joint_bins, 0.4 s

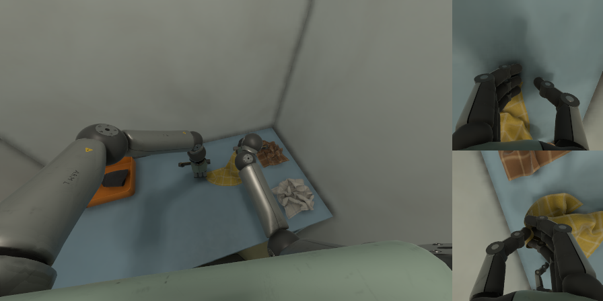R joints 12 -7 -14 95 42 -72 150, 636 -153 931, 53 0 -85, -85 0 -53, 0, tips 0 -3 143, 23 5 145, 0 13 147, -23 4 145. L joints 78 6 -124 64 -49 -10 -28, 611 71 824, 24 4 -97, 97 -2 24, 20, tips 0 20 145, 23 -18 147, 0 -18 147, -23 -19 147. Torso joints 870. Base. Head -7 52. Camera 131 -9 1590, 61 -7 -79, -12 -99 0

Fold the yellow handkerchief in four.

148 125 139 86 99 132 152 0 128 128 128 128 128 128 128 128 128 128 128 128 130 138 127 145 130 121 131 41 128 128 128 128 128 128 128 128 128 128 128 127 128 128 128 128 128 128
